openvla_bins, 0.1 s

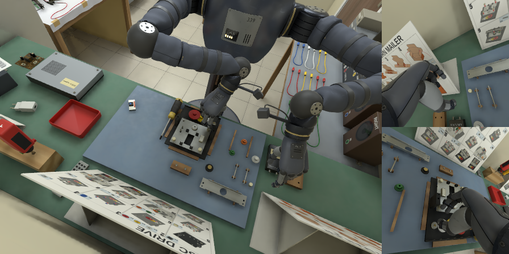R 83 -22 793, -7 52 85, -71 58 -41, 22, tips 15 29 124, 24 67 125, 6 64 125, -10 41 65, -22 39 59. L 245 135 614, -10 54 84, 6 -84 54, 37, tips 15 -11 124, 15 -83 125, 6 -44 75, -10 -40 66, -21 -39 59. Camera 708, 10 -53 -84

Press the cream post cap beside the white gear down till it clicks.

129 123 120 128 128 128 33 128 128 128 128 128 128 128 128 128 128 128 128 128 128 128 126 131 133 127 130 133 65 128 130 128 128 128 128 128 128 128 128 128 128 128 128 128
